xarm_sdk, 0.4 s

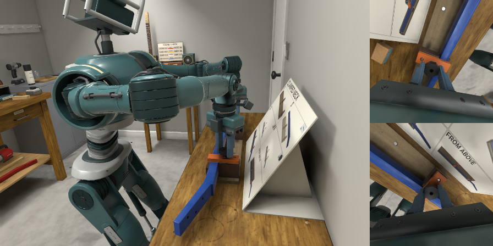R 421 -128 975, -1 0 -100, 75 -66 0, 32. L 442 158 988, 0 0 -100, -100 -8 0, 32. Base. Camera 445 -836 1338, -19 92 -35, 98 17 -7
right.set_servo_cartesian([420.6, -128.1, 975.2, -179.8, 0.5, 48.6])
right.set_gripper_position(250)
left.set_servo_cartesian([441.6, 157.9, 987.9, 179.9, -0.2, -85.5])
left.set_gripper_position(250)
base.move(0.0, 0.0, 0.0)

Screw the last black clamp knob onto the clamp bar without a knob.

right.set_servo_cartesian([423.1, -126.6, 971.3, -179.9, 0.2, 48.6])
right.set_gripper_position(3)
left.set_servo_cartesian([442.9, 158.4, 977.4, 179.8, -0.2, -85.5])
left.set_gripper_position(1)
base.move(-0.2, -0.1, 0.0)
